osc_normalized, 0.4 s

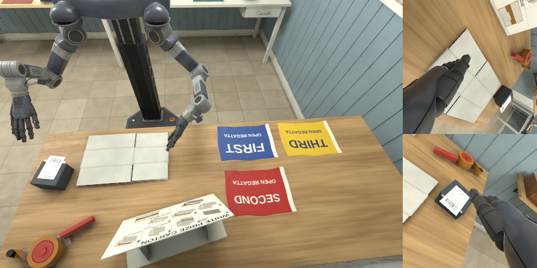R 496 -336 1002, 0 0 -100, 100 0 0, 26, tips 55 104 74, 26 138 104, 4 153 102, -18 145 97, -39 122 87. L 552 214 974, 15 -99 4, -46 -3 89, 29, tips 55 -104 74, 26 -141 100, 4 -154 102, -17 -145 97, -40 -122 87. Base. Camera 1059 351 1745, -54 6 -84, 6 100 3

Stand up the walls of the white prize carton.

[0.000, 0.000, 0.000, 0.000, 0.000, 0.000, 0.43, 0.000, 0.000, 0.000, -0.002, 0.021, -0.019, 0.000, 0.000, 0.000, 0.000, 0.000, 0.000, 0.000, 0.000, 0.000, -0.028, 0.097, -0.051, -0.115, 0.135, 0.106, 0.44, 0.000, 0.000, 0.000, -0.005, 0.022, 0.021, 0.000, 0.000, 0.000, 0.000, 0.000, 0.000, 0.000, 0.000, 0.000, 0.000, 0.000, 0.000]
